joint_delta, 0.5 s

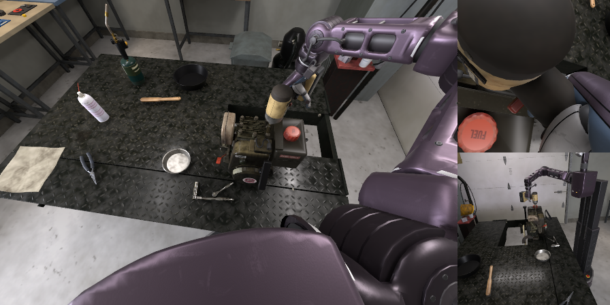R joints 117 57 -130 92 -73 67 165, 469 -312 411, -39 -32 -86, 64 58 -50, 37, tips 13 -7 102, 17 63 102, 4 22 63, -8 22 63, -15 27 70. Torso joints 930. Base. Head -12 60. Camera 119 -19 808, 48 -10 -87, -21 -98 0

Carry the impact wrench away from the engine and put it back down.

R529504512501510534499499t500500500i500497500m500500494r500501492l505500495 B500500500
